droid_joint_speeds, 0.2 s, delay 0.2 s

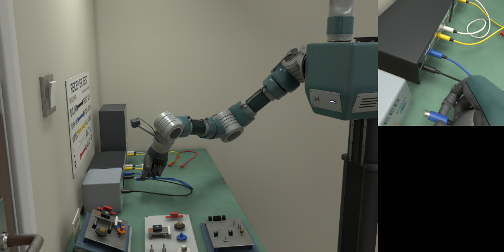R joints 39 29 -38 86 14 -103 140, 618 -237 56, 45 16 -88, -24 -93 -29, 0, tips 18 35 106, 19 55 108, 7 46 62, -10 43 56, -22 42 51. Torso joints 727. Base. Camera 874 922 495, -34 -92 -21, -94 35 -1

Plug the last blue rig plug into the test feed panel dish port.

[0.03, -0.04, 0.00, -0.12, -0.02, 0.07, -0.03, 0.99, -0.002, -0.006, 0.012, -0.003, 0.005, 0.009, 0.000, 0.000, 0.000, 0.000, 0.000, 0.000, 0.000, 0.000, 0.000, 0.000, 0.000, 0.000, 0.00]
